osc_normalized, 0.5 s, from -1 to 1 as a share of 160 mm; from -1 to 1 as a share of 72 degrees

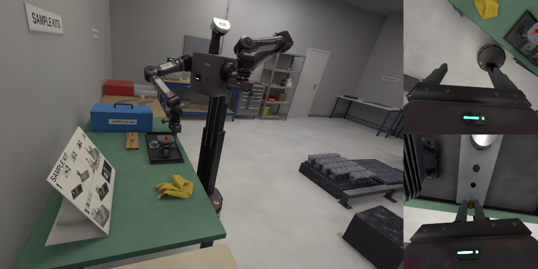R 320 -32 63, 0 0 -100, -26 -97 0, 16. L 333 419 445, 0 0 -100, 0 -100 0, 110. Base. Camera 1197 913 661, -72 -58 -38, -66 74 14

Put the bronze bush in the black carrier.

[0.010, -0.007, -0.054, 0.000, 0.000, 0.000, 0.88, 0.000, 0.002, -0.001, 0.000, 0.000, 0.000, -1.00, 0.000, 0.000, 0.000]
